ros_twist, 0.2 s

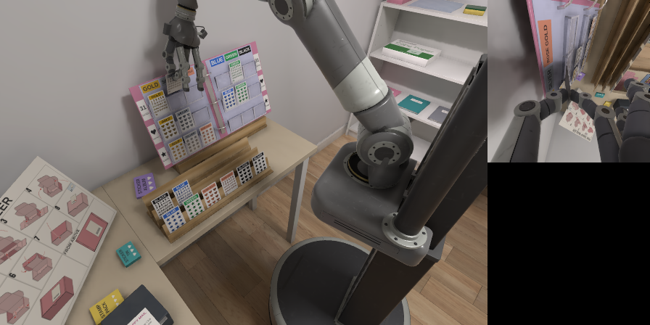R 732 58 1134, 17 34 -92, -98 16 -12, 0, tips 0 -12 176, 30 105 171, 0 8 178, -30 106 171. Base. Camera 8 639 1558, 44 -58 -68, -81 -59 -3

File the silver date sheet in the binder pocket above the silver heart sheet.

twist: {linear: {x: 0.010, y: -0.004, z: -0.030}, angular: {x: 0.00, y: 0.00, z: 0.00}}
gripper: {position: 0.000}
thumb: {thumb_x: 0.000, thumb_y: 0.000, thumb_z: 0.000}
index: {index_x: 0.000, index_y: 0.000, index_z: 0.000}
middle: {middle_x: 0.000, middle_y: 0.000, middle_z: 0.000}
ring: {ring_x: 0.000, ring_y: 0.000, ring_z: 0.000}
cmd_vel: {linear: {x: 0.000, y: 0.000}, angular: {z: 0.00}}
